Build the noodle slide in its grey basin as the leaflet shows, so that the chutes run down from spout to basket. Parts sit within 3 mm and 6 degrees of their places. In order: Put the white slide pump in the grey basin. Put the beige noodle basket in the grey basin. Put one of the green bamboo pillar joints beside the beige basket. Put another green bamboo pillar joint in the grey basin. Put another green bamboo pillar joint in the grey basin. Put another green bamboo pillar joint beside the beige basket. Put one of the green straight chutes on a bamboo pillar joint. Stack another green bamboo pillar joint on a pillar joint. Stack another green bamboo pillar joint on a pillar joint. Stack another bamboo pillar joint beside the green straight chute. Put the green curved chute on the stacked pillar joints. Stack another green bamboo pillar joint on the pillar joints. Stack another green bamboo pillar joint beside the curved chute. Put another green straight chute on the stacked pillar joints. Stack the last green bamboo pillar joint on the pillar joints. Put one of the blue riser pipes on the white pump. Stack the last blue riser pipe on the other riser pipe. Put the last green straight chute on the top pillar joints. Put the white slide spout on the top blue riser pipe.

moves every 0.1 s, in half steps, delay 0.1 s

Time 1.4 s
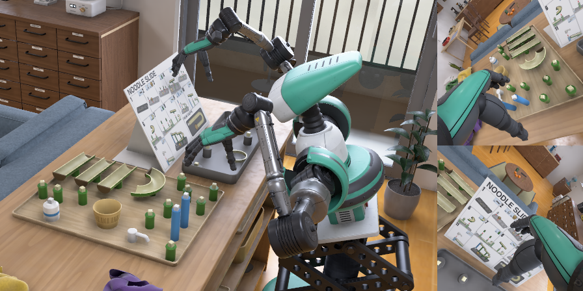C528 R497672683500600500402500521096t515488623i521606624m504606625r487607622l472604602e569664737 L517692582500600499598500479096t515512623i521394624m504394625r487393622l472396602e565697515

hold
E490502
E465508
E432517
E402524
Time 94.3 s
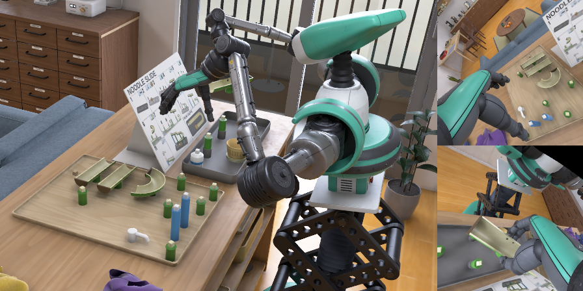C528 R533686710500600500568501427033t516522624i524570625m506570625r490543556l478541551e593654740 L499654579500600499595499467096t515512623i521394624m504394625r487393622l472396602e544658507

R549540494500460500500e525494509
R548542493498462499500e525500509
R548538493501460498500e523502508
R548538493501462498500e522500507
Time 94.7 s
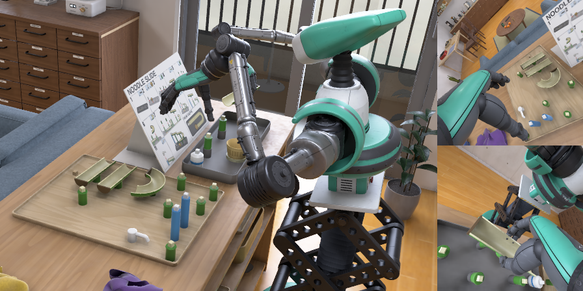C528 R544695708499600500586501450033t516522624i524570625m506570625r490543556l478541551e598653742 L499654579500600499595499467096t515512623i521394624m504394625r487393622l472396602e544658507

R540534493501466498500e520498506
R532526495500474500500
R518514498500484500500
hold
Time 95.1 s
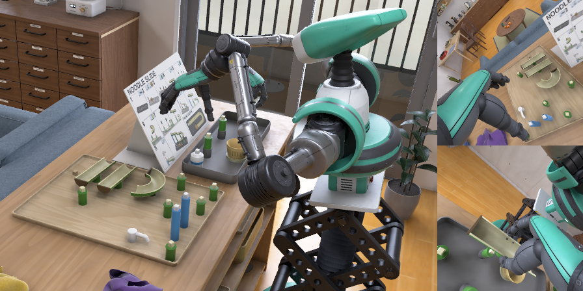C528 R551701707499600500595501468033t516522624i524570625m506570625r490543556l478541551e602654743 L499654579500600499595499467096t515512623i521394624m504394625r487393622l472396602e544658507

hold
hold
R503522502500500493500
R507544504498498489500
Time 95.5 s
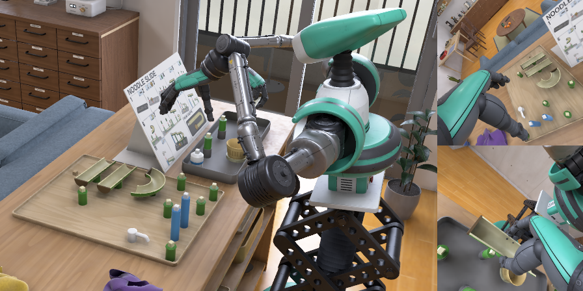C528 R550701707500600500595500468033t516522624i524570625m506570625r490543556l478541551e601654743 L499654579500600499595499467096t515512623i521394624m504394625r487393622l472396602e544658507

R506548506498498492500
R502538504
R502520501
R501506498
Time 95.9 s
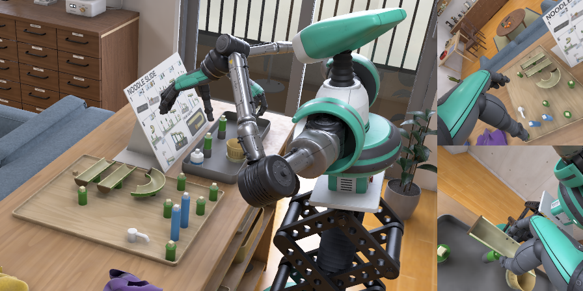C528 R552711708505600500595495469033t516522624i524570625m506570625r490543556l478541551e600657743 L499654579500600499595499467096t515512623i521394624m504394625r487393622l472396602e544658507

hold
hold
R500508500
R502516501
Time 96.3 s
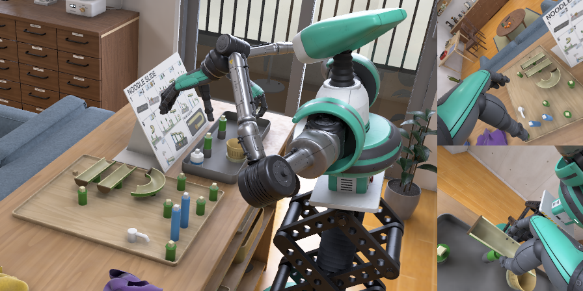C528 R552711708505600500595495469033t516522624i524570625m506570625r490543556l478541551e600657743 L499654579500600499595499467096t515512623i521394624m504394625r487393622l472396602e544658507

R502512501
hold
hold
Rt503520495i499489497m499489496
R500498500t501507499i500496499m500496499
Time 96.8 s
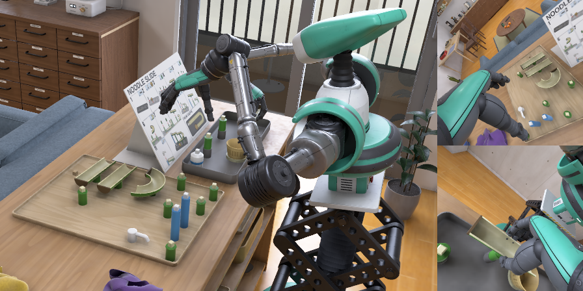C528 R552713708505600500595495469033t516522624i524570625m506570625r490543556l478541551e600658743 L499654579500600499595499467096t515512623i521394624m504394625r487393622l472396602e544658507

R500496500t500499500i500501500m500501500
Rt499499500i500501500
Rt499499500i500502500m500502500
R500498500t500499500i500502500m500502500
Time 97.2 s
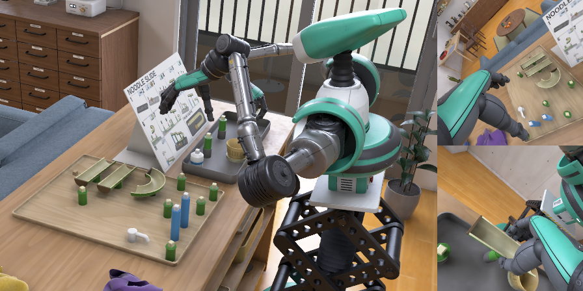C528 R552713708505600500595495469037t516519624i524571625m506572625r490543556l478541551e600658743 L499654579500600499595499467096t515512623i521394624m504394625r487393622l472396602e544658507

Rt500495500i500506500m500506500r500499501l500499501
R500496500t500490500i500511500m500510500r500498504l501498503
Rt499492500i499509500m500509500r500499503l500498505
R500492500r500499507
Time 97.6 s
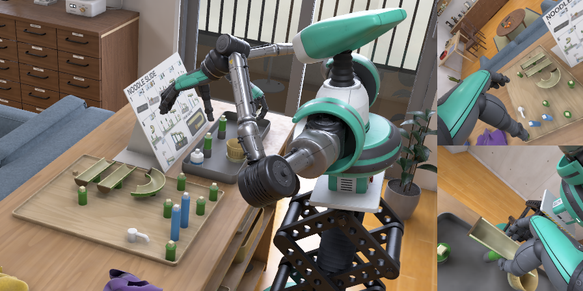C528 R552712708505600500595495469052t516513624i524580625m507580625r490541559l479540553e600658743 L499654579500600499595499467096t515512623i521394624m504394625r487393622l472396602e544658507

R501472498r500499505l500500502
R497454491500504500500r500499505l501500502e497478498
R480458461500514500500e475478491
R463476430500526500500r500500502l500500502e458486484
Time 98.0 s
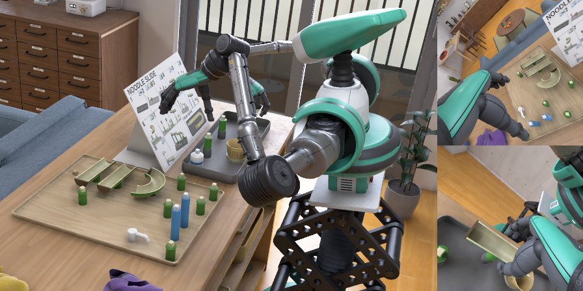C528 R551707707505600500595495468058t515510624i523583625m507583625r490540564l478539556e600656743 L499654579500600499595499467096t515512623i521394624m504394625r487393622l472396602e544658507

R451496410500534500500l500500502e445496478
R449508404499536502500e444498475
R451516400499538502500l500500502e446502474
R451516400499538502500e451500472
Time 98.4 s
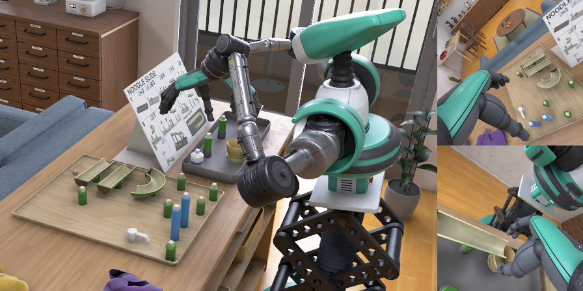C528 R542705690505600499585495448058t515510624i523583625m507583625r490540566l479539559e589654738 L499655579500600499595499467096t515512623i521394624m504394625r487393622l472396602e544658507

R450516402499538502500e449504469
R448516401498538503500e450506467
R449518399498538503500e451506465
R448516401499536502500e453504462
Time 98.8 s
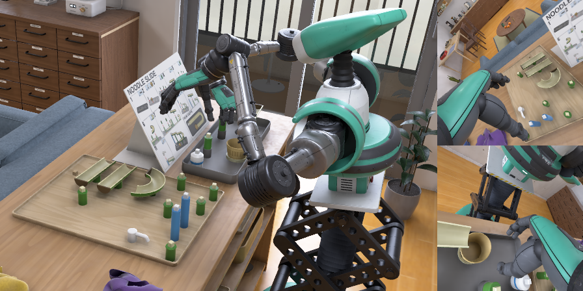C528 R531708669504600499568496427058t515510624i523583625m507583625r490540566l478539560e578654732 L499654579500600499595499467096t515512623i521394624m504394625r487393622l472396602e544658507

R448516401499536502500e452502456
R449516399499538504500
R451518400499538504500
R450516402498538503500e460502452
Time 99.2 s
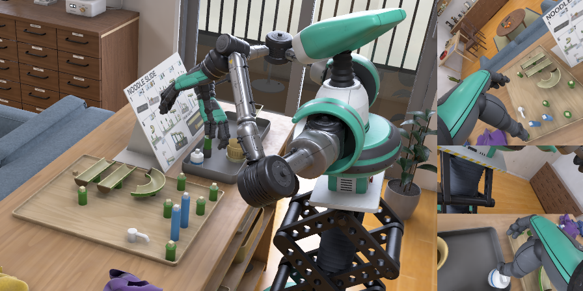C528 R519712646503600499543498410058t515510624i523583625m507583625r490540566l478539560e565655720 L499654579500600499595499467096t515512623i521394624m504394625r487393622l472396602e544658507

R448516401499538502500e460498445
R448514401501538503500e460496437
R449514399501538503500e461494431
R449516399501538503500e465494426
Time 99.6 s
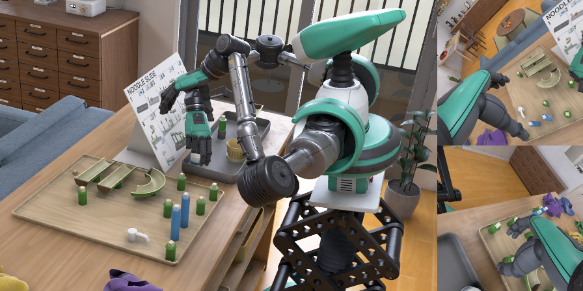C528 R508716625503600499516499401058t515510624i523583625m507583625r490540566l478539560e556654706 L499654579500600499595499467096t515512623i521394624m504394625r487393622l472396602e544658507

R449516399501536503500e468498421
R451516400499536504500e471496416
R451516400499538504500e477506415
R450516405501538503500e481524413
